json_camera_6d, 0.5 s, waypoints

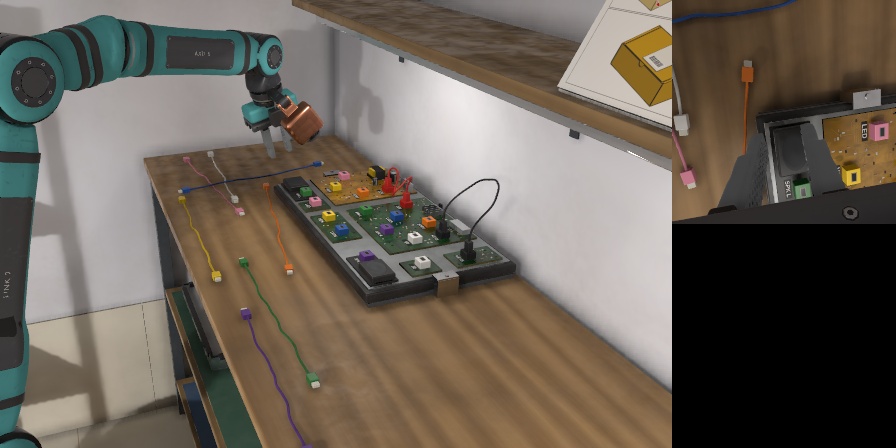R -124 -166 1586, 15 78 60, 86 -41 32, 30. Base. Camera 616, -1 -91 -41
{"arm": {"position": [-0.124, -0.166, 1.586], "rotation": [-0.494, -0.468, 0.733, 0.856, -0.408, 0.317], "gripper": 0.030}, "base": [0.000, 0.000, 0.000]}

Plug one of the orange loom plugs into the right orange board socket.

{"arm": {"position": [-0.159, -0.124, 1.637], "rotation": [-0.199, -0.598, 0.777, 0.979, -0.093, 0.180], "gripper": 0.030}, "base": [0.000, 0.000, 0.000]}
